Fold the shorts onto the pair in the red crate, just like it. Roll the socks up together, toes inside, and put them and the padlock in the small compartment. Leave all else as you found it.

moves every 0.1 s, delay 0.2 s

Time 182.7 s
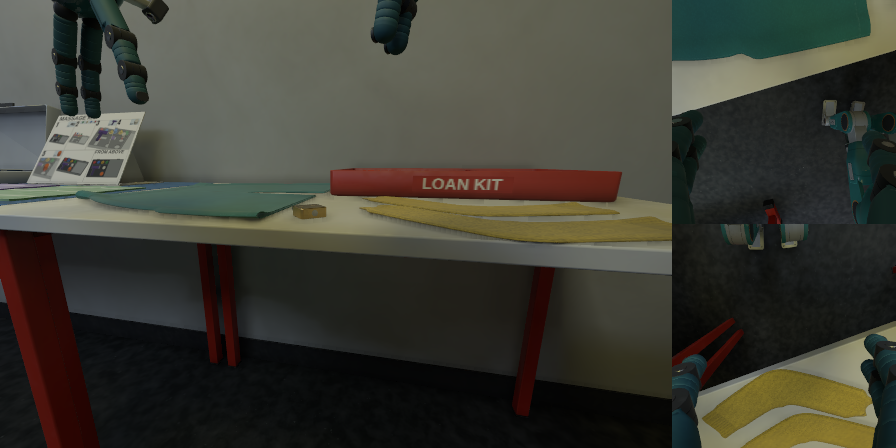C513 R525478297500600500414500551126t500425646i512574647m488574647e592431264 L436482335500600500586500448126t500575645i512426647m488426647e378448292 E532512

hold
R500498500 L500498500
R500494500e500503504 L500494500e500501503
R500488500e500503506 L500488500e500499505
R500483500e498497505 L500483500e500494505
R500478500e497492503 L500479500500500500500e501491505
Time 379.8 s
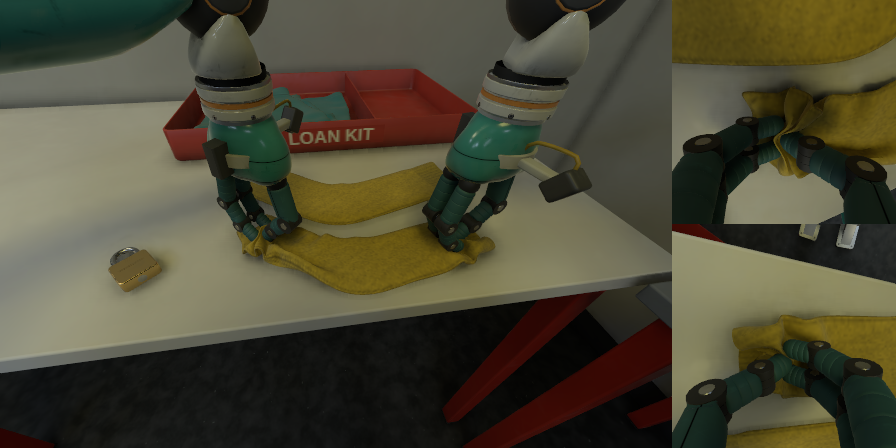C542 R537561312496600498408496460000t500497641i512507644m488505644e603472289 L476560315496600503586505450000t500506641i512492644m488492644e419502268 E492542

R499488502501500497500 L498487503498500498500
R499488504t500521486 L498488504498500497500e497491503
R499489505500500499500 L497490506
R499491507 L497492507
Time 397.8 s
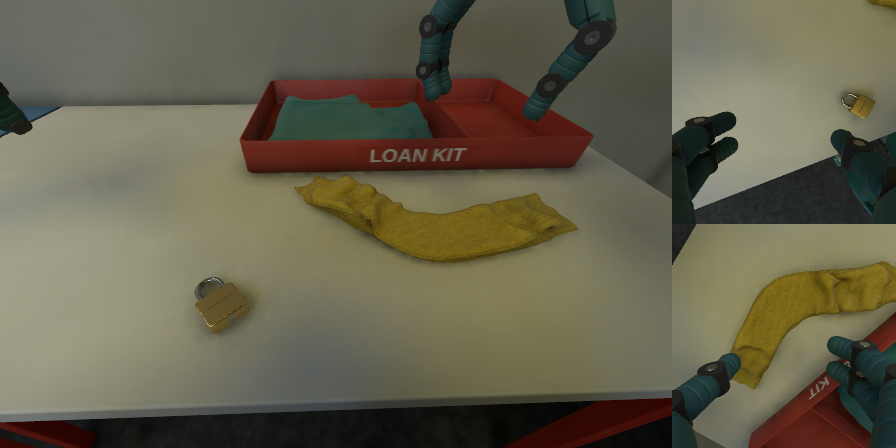C542 R534522319500600500425500567072t500455645i512543647m488544647e601451288 L433517301506598517593501463078t500548646i512453647m488453647e378481242 E492542

B521518519
B512510511
hold
hold
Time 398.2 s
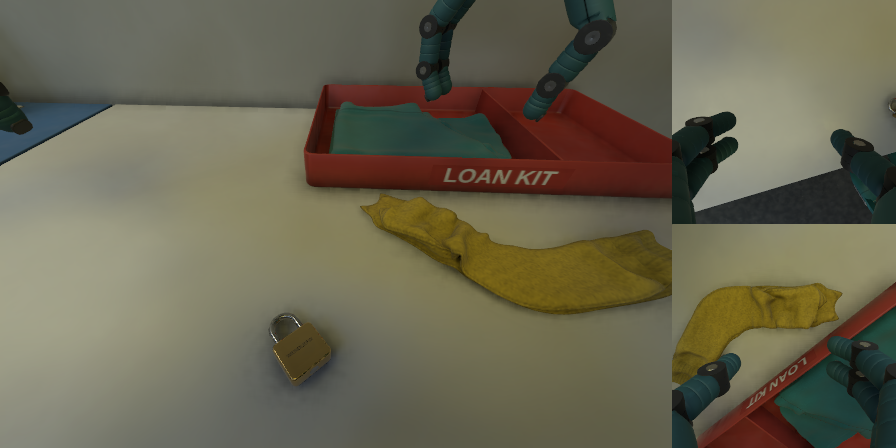C542 R534522319501600500425501567072t500455645i512543647m488544647e602451288 L433517301506598517593500463078t500548646i512453647m488453647e378481242 E492542

B500500500 E499500
E486502
E458504
E426507
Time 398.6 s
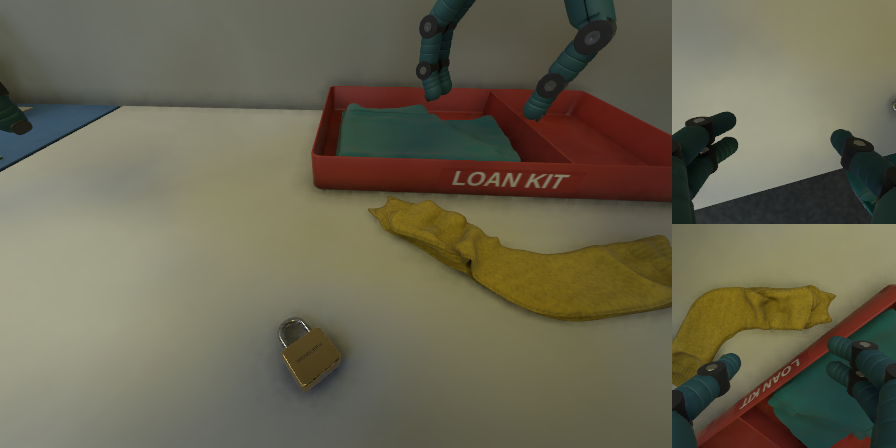C542 R534522319500600500425500567072t500455645i512544647m488544647e601451289 L433517301506598517593501463078t500548646i512453647m488453647e377481243 E492542

E403509
E398510
E415508
E447505
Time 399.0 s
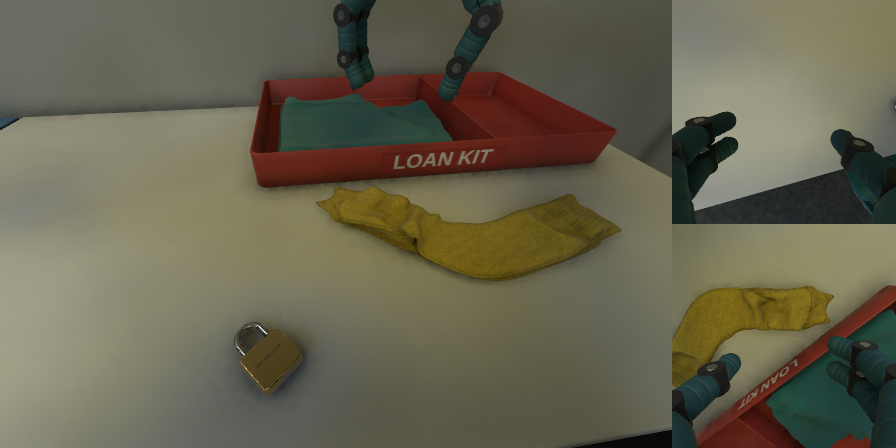C544 R511521325500600500411500545072t500455645i512544647m488544647e583451312 L417517282502598518599501488078t500548646i512453647m488453647e379480211 E477543

hold
hold
hold
hold
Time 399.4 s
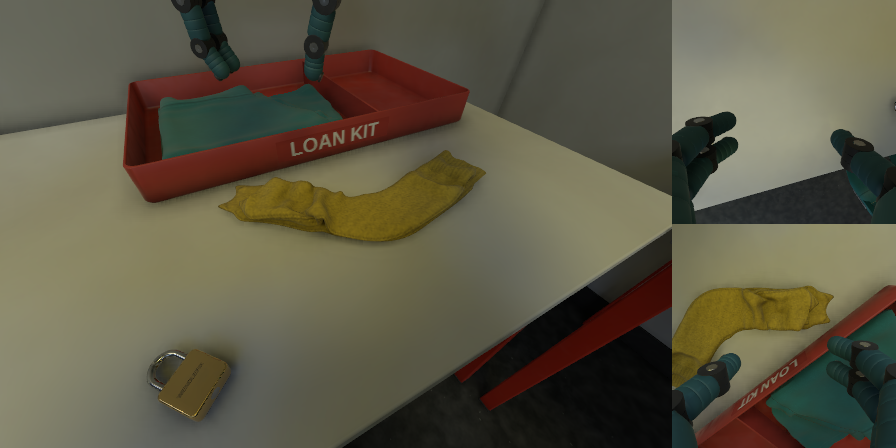C545 R483521324500600500402500518072t500455645i512544647m488544647e556450333 L406516256496598517599501517078t500548646i512453647m488453647e390480177 E460545

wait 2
R499504500
R497510499t500501500
R496516499t500505500i500497500m500497500
R495521499t500504500
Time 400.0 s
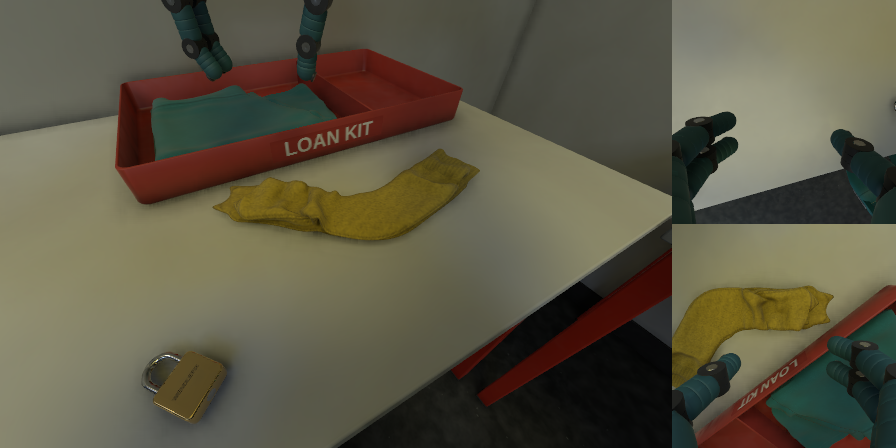C545 R482522324500600500401500517072t500455645i512544647m488544647e555450333 L406516255496598517598501518078t500548646i512453647m488453647e390480176 E460545

R494525498500500501500t500506500i500495500m500495500
R493527498t500514498i500488499m500489499
R493528499t500502500i500498500m500498500
R493527498500500501500t500509499i500492499m500492499
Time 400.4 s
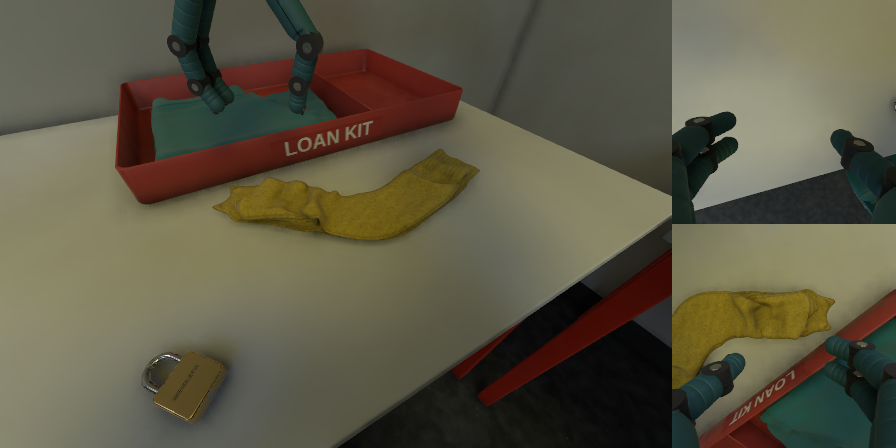C545 R480530323500600500401500517064t500459645i512541647m488541647e552455334 L406516255496598517598501518078t500548646i512453647m488453647e390480176 E460545

R494525498t500497501i500501500m500500501
R495523499t500499500i500500501
R496518499t500496501i500501501m500501501e494507499
R497513499500500501500
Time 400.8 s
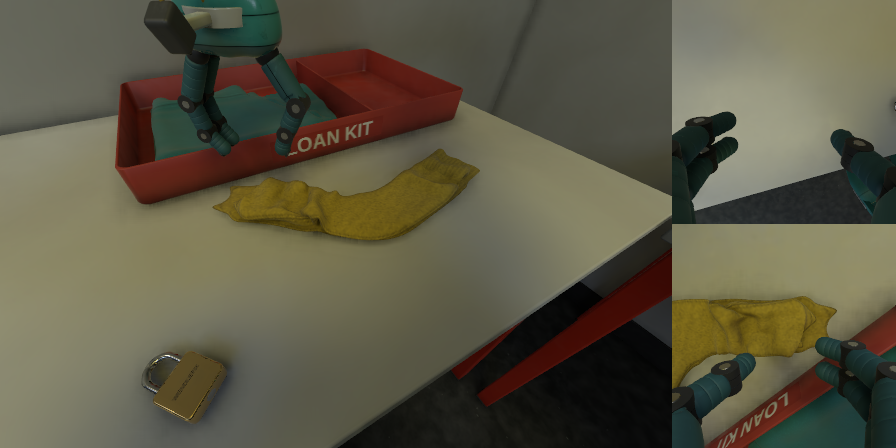C545 R477542322499600500401499517049t500468645i512533646m488534646e548462334 L406516255496598517598501518078t500548646i512453647m488453647e390480176 E460545

hold
R500503499
hold
R500500500
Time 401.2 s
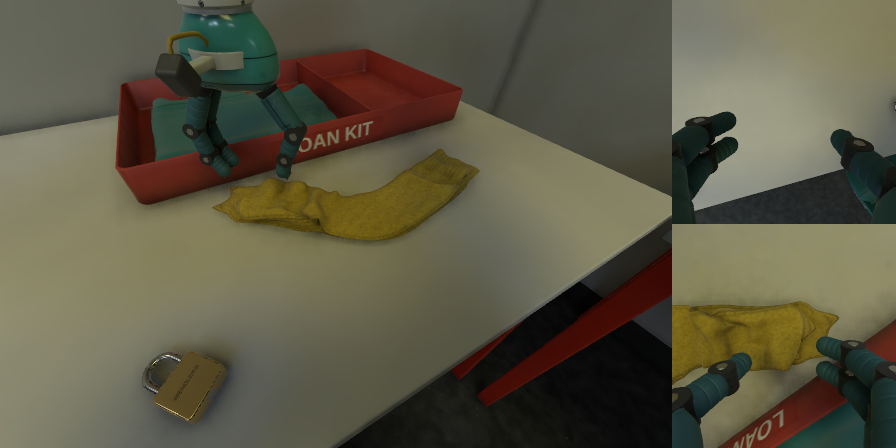C545 R476548322498600500401498517054t500464646i512534647m488535647e546465333 L406516255496598517598501518078t500548646i512453647m488453647e390480176 E460545

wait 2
R499499500
R499498501
R499498500
R500499500
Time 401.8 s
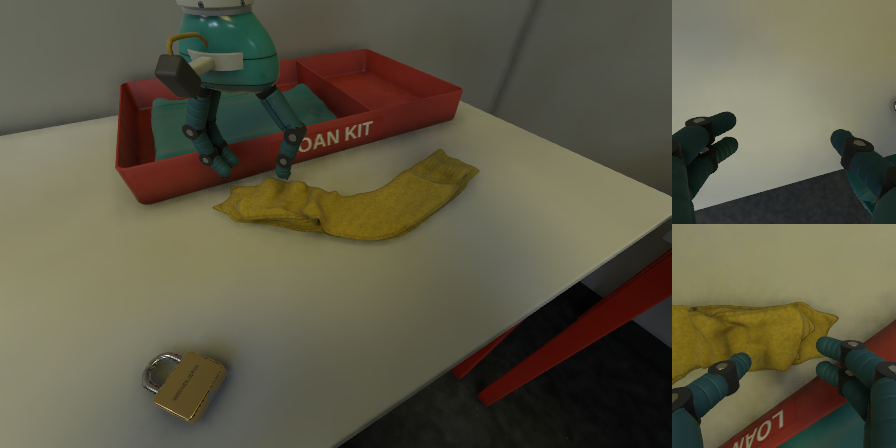C545 R475548322498600500401498517054t500464646i512534647m488535647e546465333 L406516255496598517598501518078t500548646i512453647m488453647e390480176 E460545

hold
hold
R500502500
R499505500
R499509500500500499500
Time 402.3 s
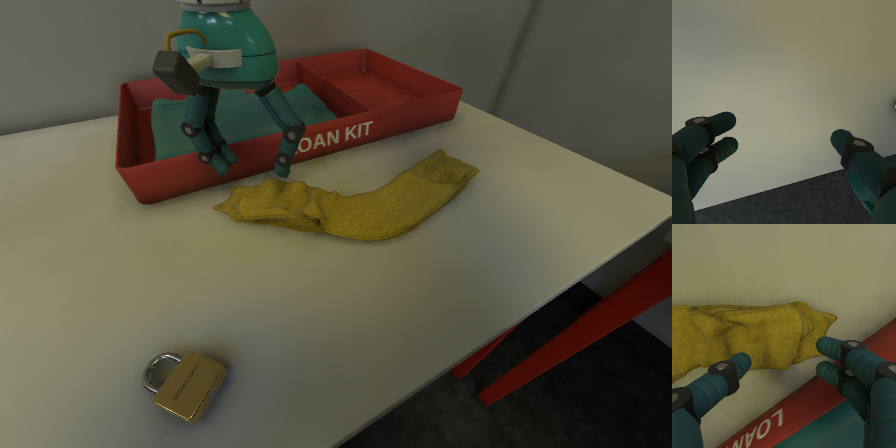C545 R475547322498600500401498517054t500464646i512534647m488535647e546465333 L406516255496598517598501518078t500548646i512453647m488453647e390480176 E460545

R499511501
R499512501500501498500
R499513500
R499515499500500499500
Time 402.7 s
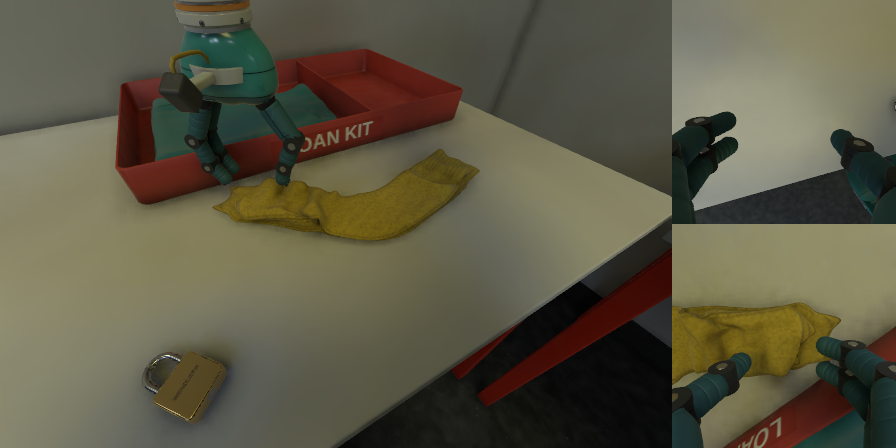C545 R475551322499600500401499517054t500464646i512534647m488535647e545467333 L406516255496598517598501518078t500548646i512453647m488453647e390480176 E460545

R500514500
R500512500
R500511500
R500509500
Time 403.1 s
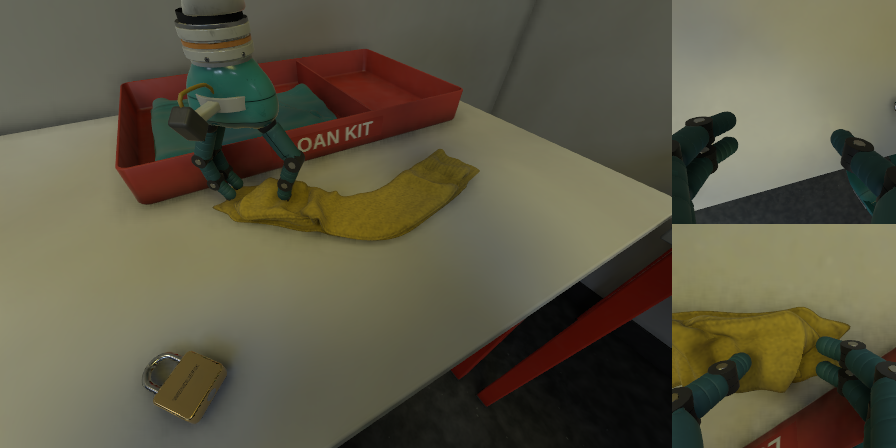C545 R475557322501600500402501517054t500464646i512534647m488535647e543470333 L406516255496598517598501518078t500548646i512453647m488453647e390480176 E460545

R500506500
R501506500t500501500i500501500m500500499
hold
hold
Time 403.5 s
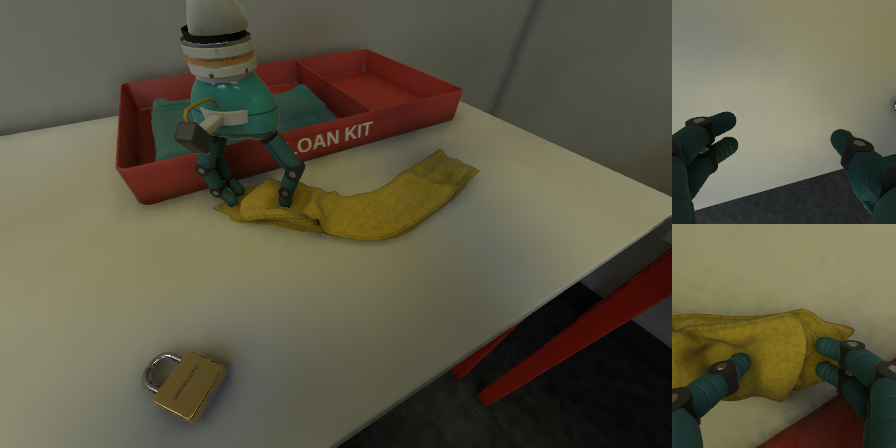C545 R474560322500600500402500517053t500463646i512533646m488534647e542472332 L406516255496598517598501518078t500548646i512453647m488453647e390480176 E460545

Ri500502501
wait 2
Rt500502500
Ri500502501
hold
Rt500503500i500500501m500498500
R501504500t500506499i500496500m500496500
R502504500t500513498i500491499m500491499
R503504500t500517496i500486498m500487498
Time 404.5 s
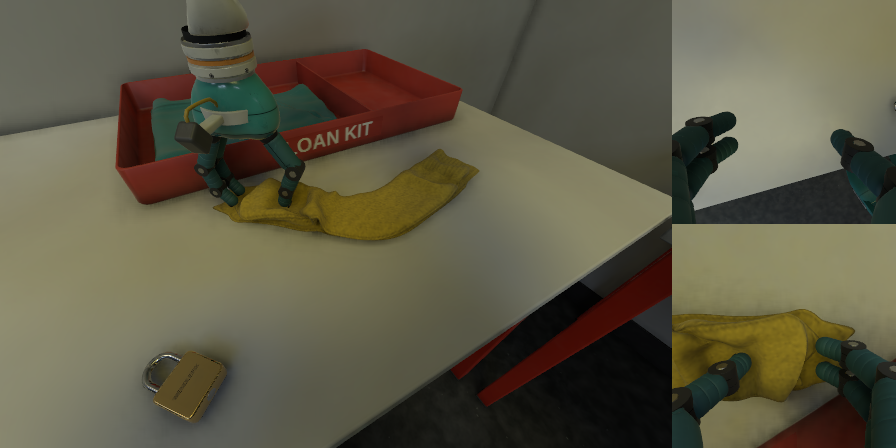C545 R474560322501600500402501517052t500464645i512534646m488534646e542473332 L406516255496598517598500518078t500548646i512453647m488453647e390480176 E460545

R504503500t500515497i500487498m500488498
R504503499t500511498i500490499m500490499
R503502499t500505500
R503502500t500500501i500499501m500499500
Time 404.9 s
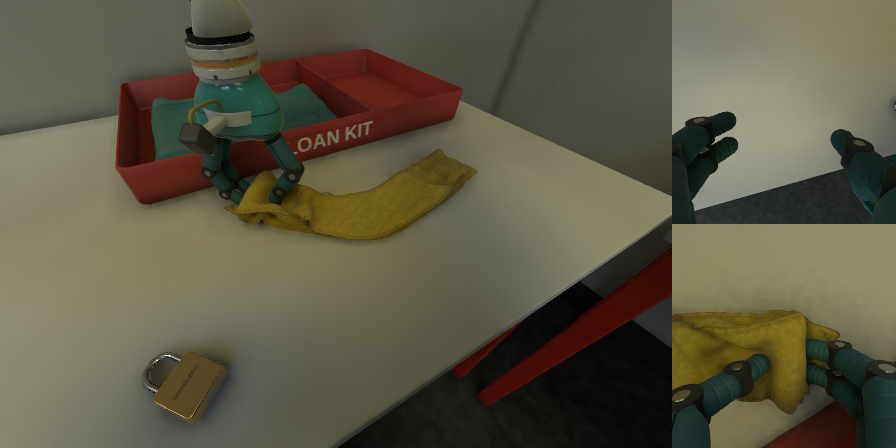C545 R475560322501600500402501517023t500481642i512521644m488521644e543472333 L406516255496598517598501518078t500548646i512453647m488453647e390480176 E460545

R503502500t500494503i500504502m500504502
R503502500t500491503i500506502m500506502
R504502500t500493503i500504502m500504502
R504503499t500494503i500504502
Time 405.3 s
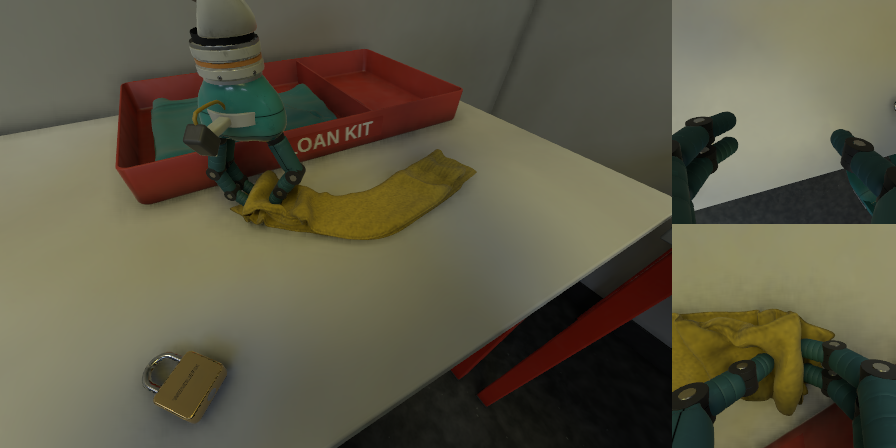C545 R476560321500600500402500517020t500482643i512519645m488520645e544472333 L406516255496598518598501518078t500548646i512453647m488453647e390480176 E460545

R503503499t500498502i500500502m500499501
R504503499t500503500i500498500m500496499
R504504499t500509497i500492498m500491497
R504504500t500515494i500488496m500487495
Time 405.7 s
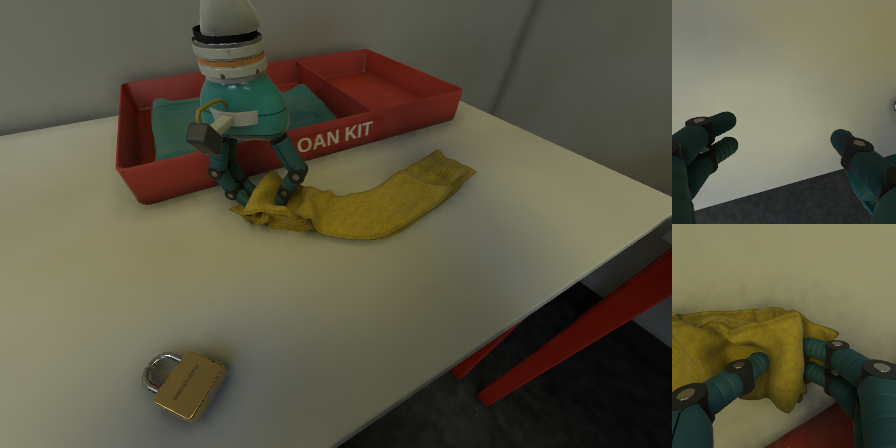C545 R477560321500600500402500517025t500479645i512521646m488522647e545472333 L406516255496598517598501518078t500548646i512453647m488453647e390480176 E460545

R504503500m500489497
R504502500t500508497i500493498m500492498
R503501499t500506499i500494499m500494499
R503501499
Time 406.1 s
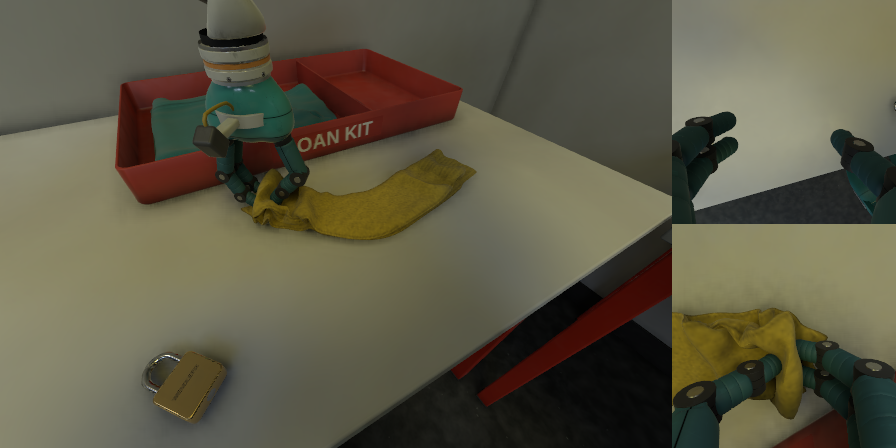C545 R478560321501600500401501517005t500491641i512513643m488512643e546472333 L406516255496598517598501518078t500548646i512453647m488453647e390480176 E460545

Rt500507498i500494499m500494499
R502502500t500508497i500493498m500493498
Ri500492498m500492498
hold
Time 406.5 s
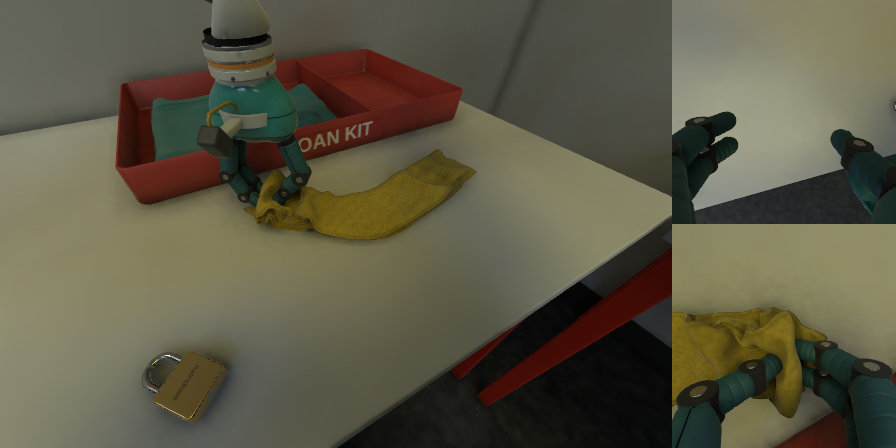C545 R479560321501600500402500517004t500491642i512512644m488511645e547472333 L406516255496598517598501518078t500548646i512453647m488453647e390480176 E460545

Rt500508497
R502502499t500509497i500492498m500491497
hold
Ri500491497
Rt500510496
Rm500490497
Ri500490497
Rm500490496
Rt500511495m500490496
hold
R501502500500500501500e501497501
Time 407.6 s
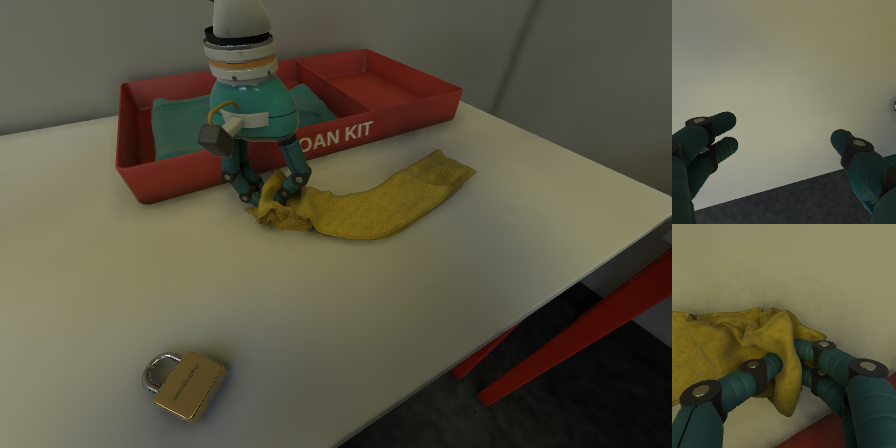C545 R479560321500600500402500517003t500491643i512511645m488511646e547472333 L406516255496598517598501518078t500548646i512453647m488453647e390480176 E460545

R502501500501500504500
R502500499501500507500m500490496
R503498499502500509500i500490496
R503497500502500511500
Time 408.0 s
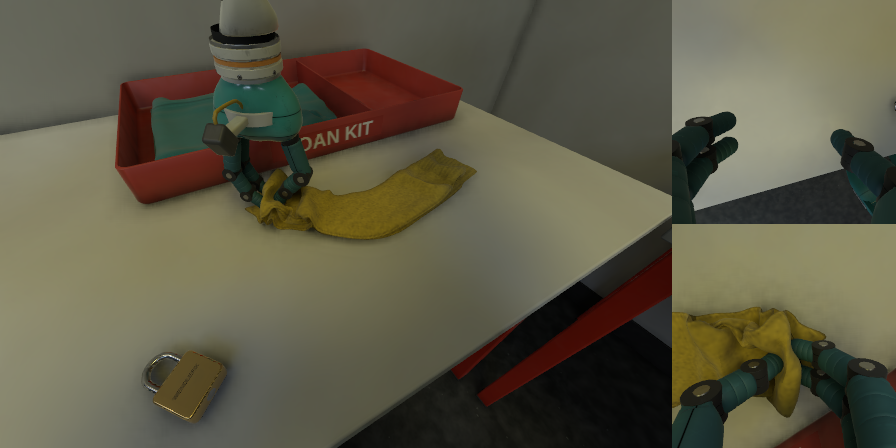C545 R480560321496600501402496517002t500492643i512511645m488510646e548471334 L406516255496598517598500518078t500548646i512453647m488453647e390480176 E460545

R503497500502500513500
R503497500503500514500
R503497499503500514500
R503497499502500514500
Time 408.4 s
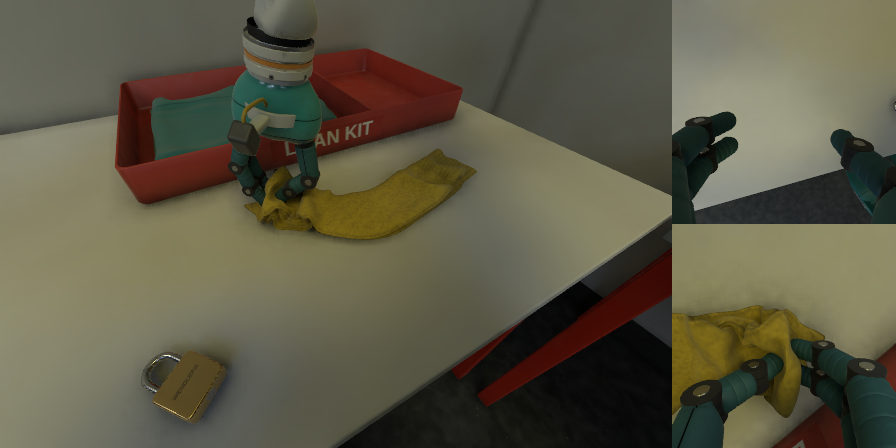C545 R481558321479598504404479517002t500492643i512511645m488510646e558470335 L406516255496598518598501518078t500548646i512453647m488453647e390480176 E460545

R503497499502500513500
R504497499502500513500m500490496
R504498499502500514500
R505499499503500514500
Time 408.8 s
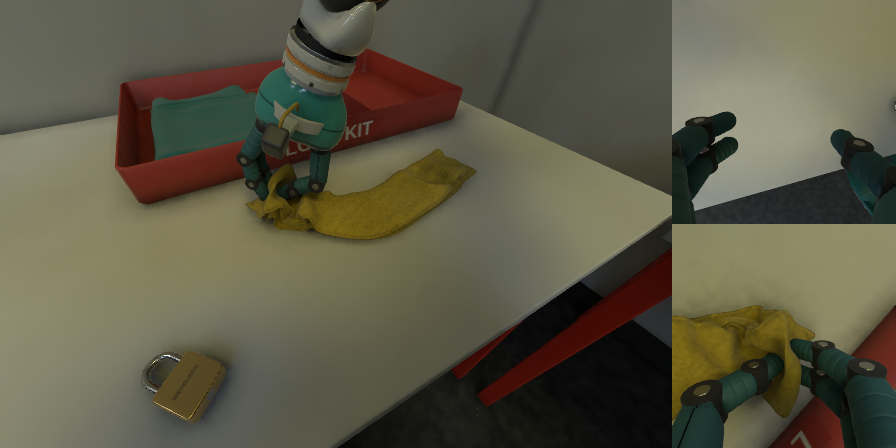C545 R481557320460591507410459516002t500492643i512511645m488510646e569471334 L406516255496598518598501518078t500548646i512453647m488453647e390480176 E460545

R505499499503499513500
R505499499502499513500
R505500499502500514500
R505501499503500514500
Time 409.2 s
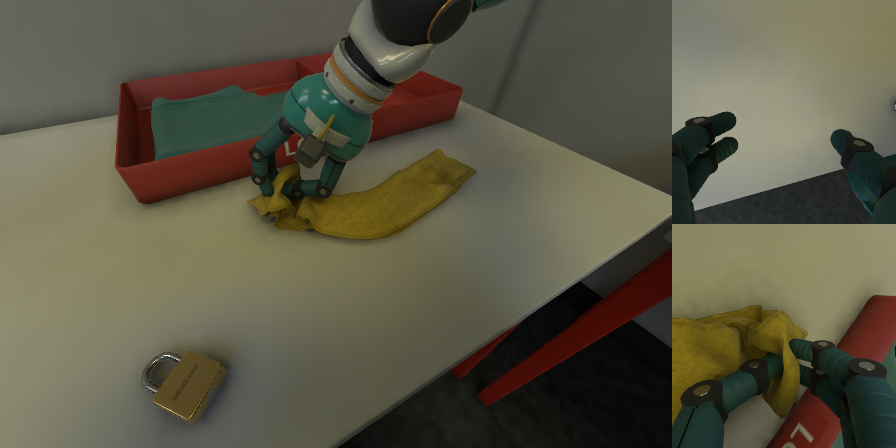C545 R483556320442581510420441514001t500492643i512511645m488510646e581475332 L406516255496598518598500518078t500548646i512453647m488453647e390480176 E460545

R506501500503500513500
R505501499502500512500
R505501499502500512500i500490496
R504501499502500509500
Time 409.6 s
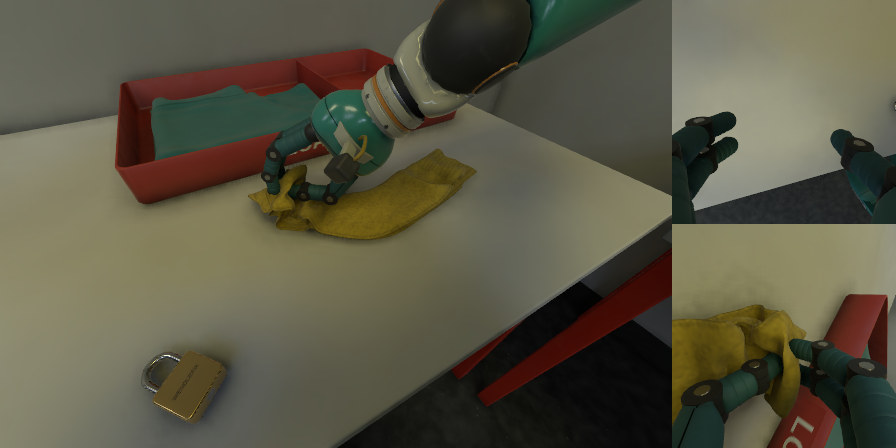C545 R485555320427568513434426512001t500492643i512511645m488510646e592481327 L406516255496598517598500518078t500548646i512453647m488453647e390480176 E460545

R503501499501500506500
R501501500501500504500
hold
hold
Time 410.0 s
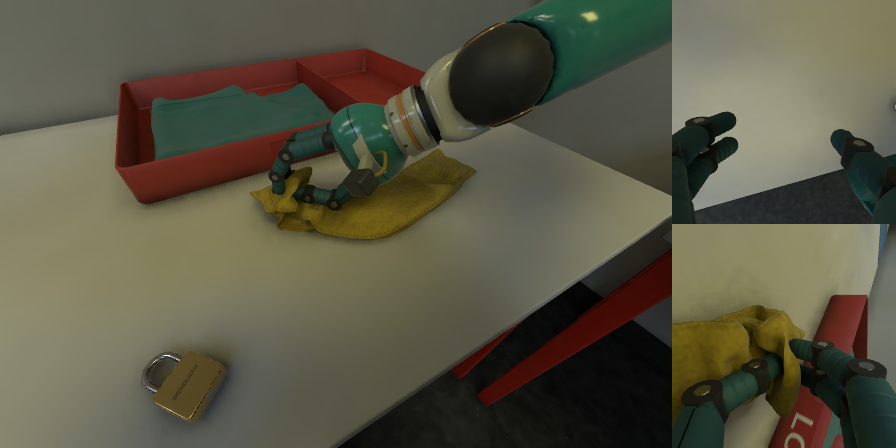C545 R486555320420558514443419510001t500492643i512511646m488510646e599488322 L406516255496598517598500518078t500548646i512453647m488453647e390480176 E460545

hold
hold
hold
R501501499
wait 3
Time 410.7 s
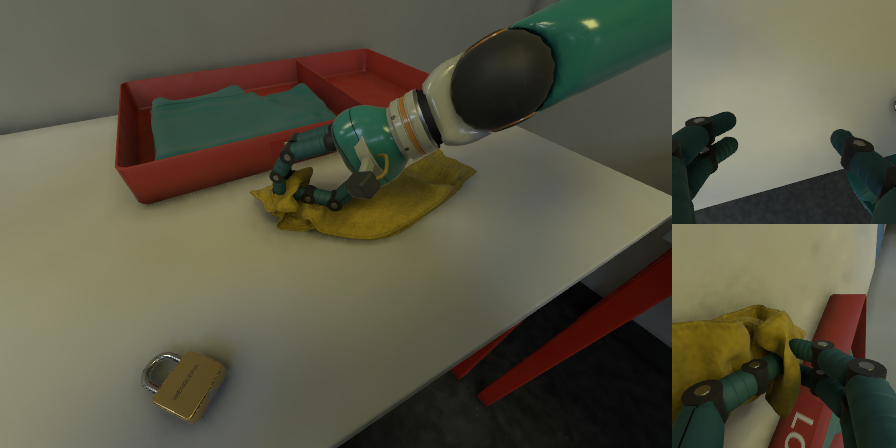C545 R487556320419557514443418510001t500492643i512511646m488510646e600489321 L406516255496598517598501518078t500548646i512453647m488453647e390480176 E460545

R500499500499500494500
R501498500497500488500t500507497i500493497m500493497
R502498500497500485500t500499500i500499499m500499499
R503499500497500484500t500492502i500504501m500505501
